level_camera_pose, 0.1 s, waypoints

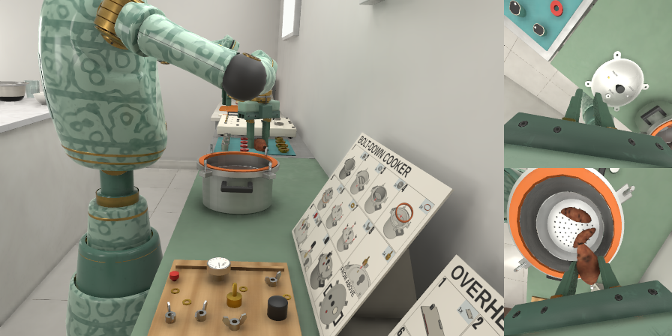R 26 231 1095, 2 100 0, 86 -2 51, 36. L -94 170 1575, 0 100 0, 52 0 -86, 22. Base. Camera 422, 1 27 96, 100 -4 0
R507558524502600500586498551036 L477543644500600500552500414022 B500500500

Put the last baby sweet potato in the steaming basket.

R486559526500600500586500551026 L477543644499600501552502414022 B500500501
